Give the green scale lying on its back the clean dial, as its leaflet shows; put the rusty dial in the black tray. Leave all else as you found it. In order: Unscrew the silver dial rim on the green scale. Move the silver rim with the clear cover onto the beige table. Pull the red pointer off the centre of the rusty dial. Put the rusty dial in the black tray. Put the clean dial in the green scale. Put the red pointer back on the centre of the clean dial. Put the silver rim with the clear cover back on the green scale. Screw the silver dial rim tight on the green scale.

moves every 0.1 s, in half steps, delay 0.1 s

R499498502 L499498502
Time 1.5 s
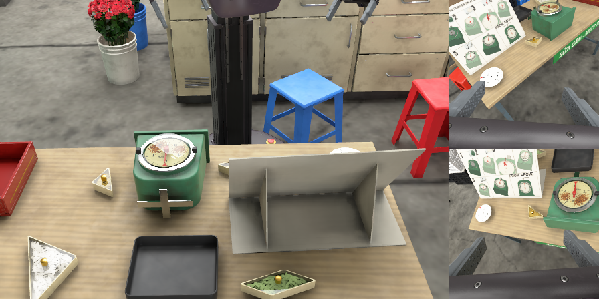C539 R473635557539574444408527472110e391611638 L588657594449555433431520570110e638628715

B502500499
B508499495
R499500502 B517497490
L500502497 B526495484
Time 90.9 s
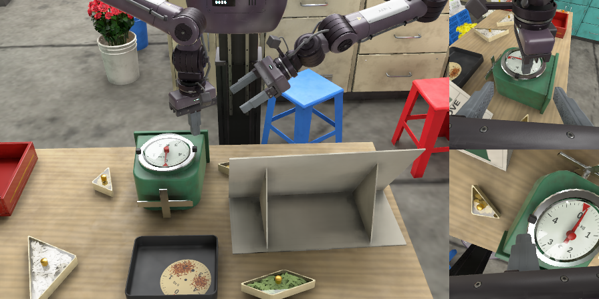C539 R477691504500600500413500451000e414594529 L504670510416550478475500597085e630627557

hold
hold
hold
R493486499495502496540
R485472496489504494540
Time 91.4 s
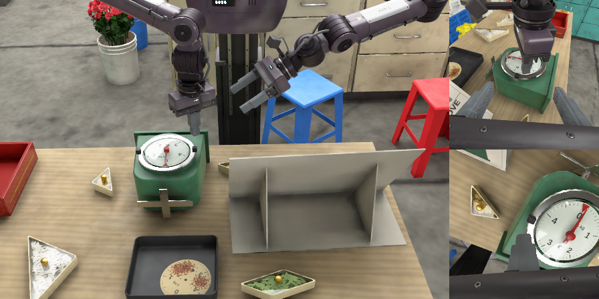C539 R477692504500600500413500451000e414594529 L504670510416550478475500597085e630627557

R472458490479506491540
R459448484473508488540
R447452480470510486540
R439464476470510486540
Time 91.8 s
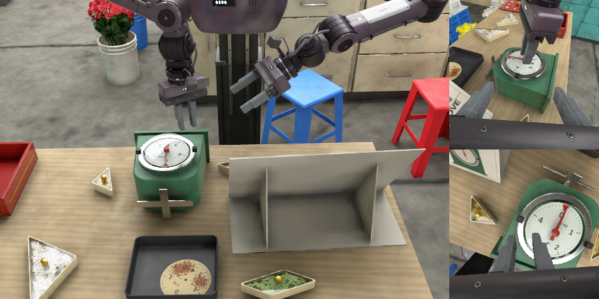C539 R471683501506599486411499455029e402591538 L504670510416550478475500597085e630626557

R435474475469512487540
R433478474469512487527
R431480474470512489500
R431480474469512490500
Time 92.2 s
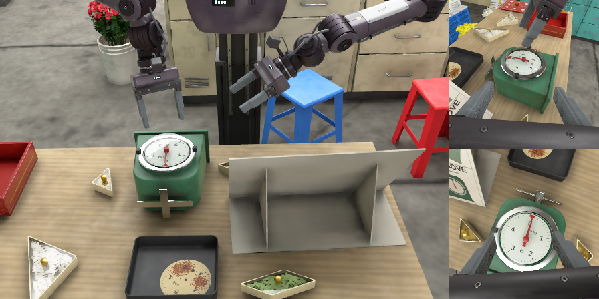C539 R457677495514591462407499463085e385597558 L504670510416550478475500597085e630627557

R432480473468512489500
R435480475469512487500
R447484483476508491500
R465490489484506495500
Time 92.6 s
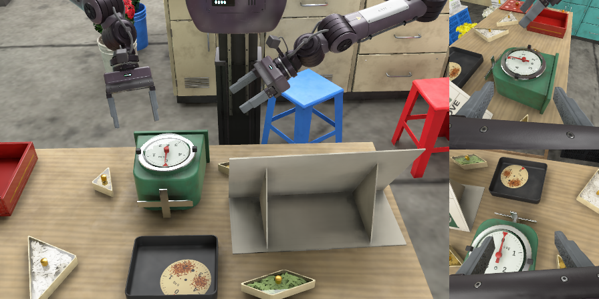C539 R442672489517578440404499472085e376607582 L504670510416550478475500597085e630627557

R485494493
hold
hold
hold
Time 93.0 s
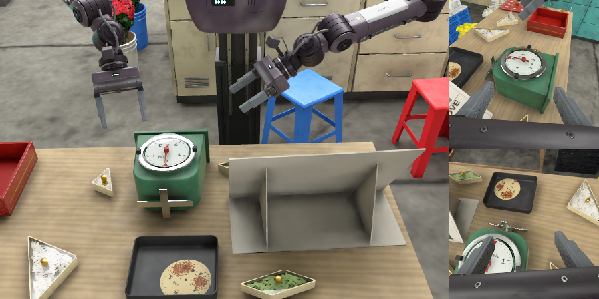C539 R436671487517574434403500475085e375610589 L504670510416550478475500597085e630627557

hold
hold
hold
R503500503
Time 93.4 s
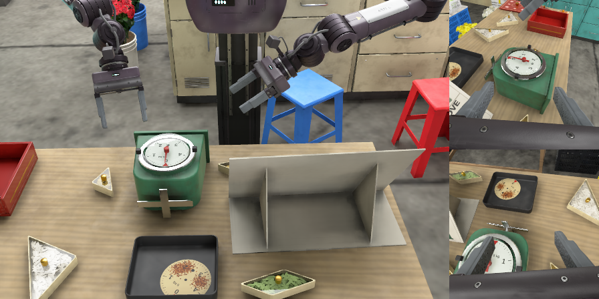C539 R437671487517574434403500475085e375610589 L504670510416550478475500597085e630627557

hold
hold
hold
hold
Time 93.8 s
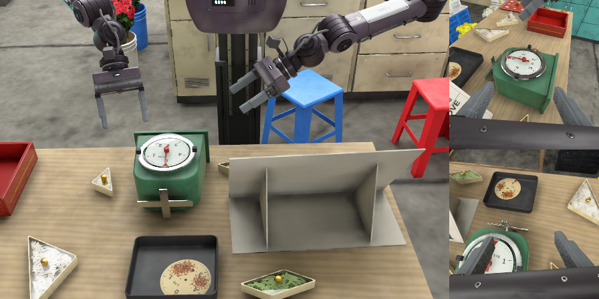C539 R437671487517574434403500475085e375610589 L504670510416550478475500597085e630627557

hold
hold
hold
hold
